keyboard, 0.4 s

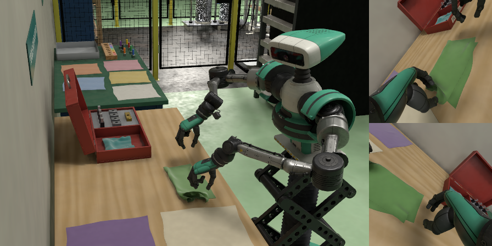R 36 856 1675, -3 100 0, -96 -3 -27, 27, tips 15 26 125, 24 68 125, 6 68 125, -10 40 66, -21 39 59. L 89 890 1408, -1 100 1, 95 1 -30, 30, tips 15 -25 124, 23 -70 125, 6 -69 125, -10 -40 66, -21 -39 60. Base. Camera 951, 1 41 91, 100 -2 0

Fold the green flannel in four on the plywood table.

R> d13 f23 s33 e4 l1 x1 L> d5 f6 s3 q15
